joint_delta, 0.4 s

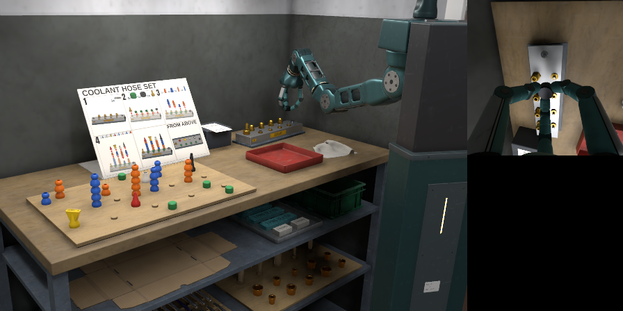R joints -13 64 63 -7 -78 -169, 725 137 123, 15 5 -99, -99 -2 -16, 21, tips 0 -17 151, 17 10 151, -16 10 151. Torso joints 558. Base. Camera -1182 781 548, 93 -20 -31, -21 -98 2

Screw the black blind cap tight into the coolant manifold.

R542551307512642499485t501525486i467482476m534485476 B500500500
